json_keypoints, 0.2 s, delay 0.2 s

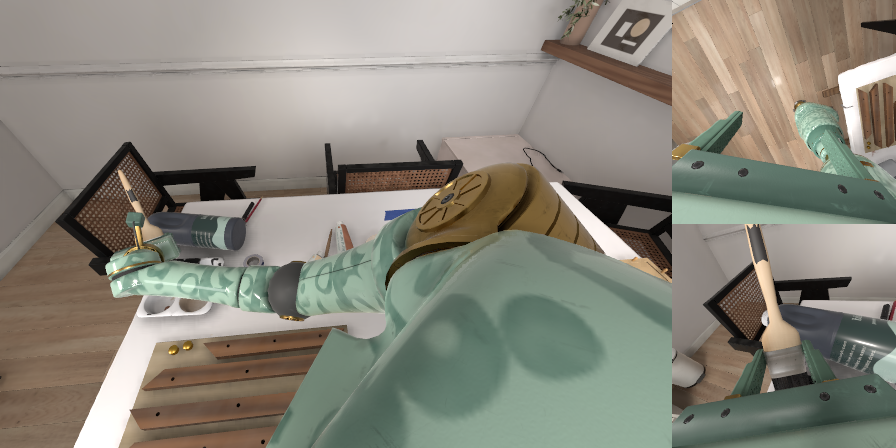R 704 -244 861, 75 -46 -47, -53 -85 0, 50. L 386 432 1182, 0 0 -100, 0 -100 0, 110. Base. Head -62 45. Camera 109 -72 1363, 33 -62 -71, -88 -47 0
{"right": {"points": [613.7, -188.3, 917.2, 722.0, -214.2, 860.4, 685.1, -273.9, 860.7]}, "left": {"points": [385.6, 432.2, 1301.6, 385.6, 367.3, 1181.6, 385.6, 497.3, 1181.6]}, "base": [0.0, 0.0, 0.000], "head": [-1.077, 0.792]}

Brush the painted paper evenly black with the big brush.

{"right": {"points": [613.4, -188.5, 895.9, 719.0, -218.6, 838.8, 687.3, -269.8, 839.0]}, "left": {"points": [385.7, 432.6, 1301.5, 385.7, 367.7, 1181.5, 385.8, 497.7, 1181.6]}, "head": [-1.076, 0.792]}
